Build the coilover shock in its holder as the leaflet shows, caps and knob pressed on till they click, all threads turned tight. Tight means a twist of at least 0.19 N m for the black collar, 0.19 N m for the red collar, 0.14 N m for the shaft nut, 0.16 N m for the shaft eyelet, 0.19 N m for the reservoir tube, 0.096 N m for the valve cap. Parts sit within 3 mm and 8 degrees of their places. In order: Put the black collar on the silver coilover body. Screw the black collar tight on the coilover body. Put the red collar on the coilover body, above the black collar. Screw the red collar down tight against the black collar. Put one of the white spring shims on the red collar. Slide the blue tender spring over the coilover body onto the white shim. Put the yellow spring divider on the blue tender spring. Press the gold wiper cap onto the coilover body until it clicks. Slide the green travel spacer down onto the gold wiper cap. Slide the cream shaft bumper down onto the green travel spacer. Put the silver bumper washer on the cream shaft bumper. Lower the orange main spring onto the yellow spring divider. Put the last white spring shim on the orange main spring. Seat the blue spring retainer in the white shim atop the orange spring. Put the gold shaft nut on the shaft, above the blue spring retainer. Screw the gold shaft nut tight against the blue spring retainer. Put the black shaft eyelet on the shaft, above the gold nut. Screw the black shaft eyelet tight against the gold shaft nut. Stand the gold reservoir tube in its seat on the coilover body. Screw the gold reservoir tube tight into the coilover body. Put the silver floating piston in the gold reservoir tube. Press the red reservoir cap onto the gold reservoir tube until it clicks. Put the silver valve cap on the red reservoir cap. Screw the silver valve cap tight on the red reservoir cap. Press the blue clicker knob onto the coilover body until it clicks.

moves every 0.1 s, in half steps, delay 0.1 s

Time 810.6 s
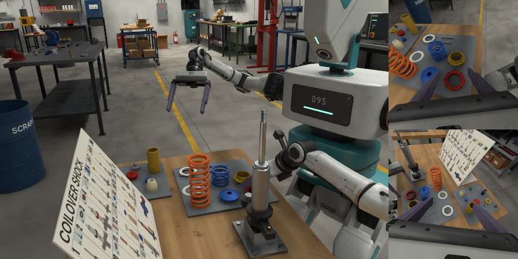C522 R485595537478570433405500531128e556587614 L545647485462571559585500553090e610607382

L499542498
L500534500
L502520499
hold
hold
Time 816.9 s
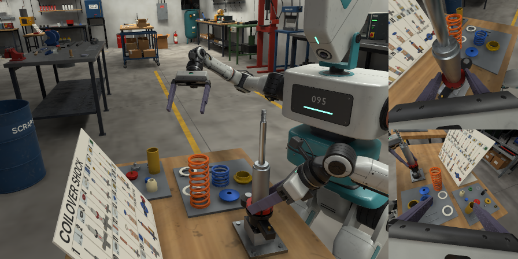C522 R485595537478570433405500531128e556587614 L537629431444570544562500579073e640599369

L502504499499518498500
L503504501499538498500
L503504501499546498500
L503504501499546498500
L503502501499544498500
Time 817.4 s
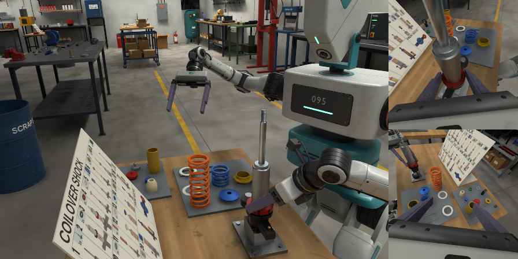C522 R485595537478570433405500531128e556587614 L537629431458570557581500559073e634600370

L503502501500544500500
L504502500500546500500
L504502500499542498500
L503502501497526499500
L502502499497510499510
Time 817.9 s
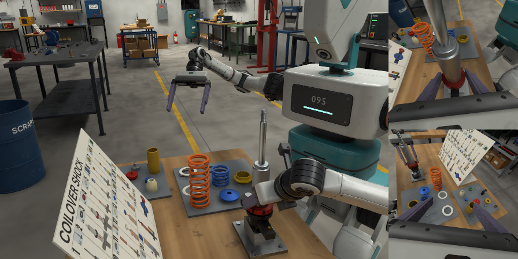C522 R485595537478571433405500531128e556587614 L538629432484570569597500522073e621599373

L502502499500502500507
hold
hold
hold
hold
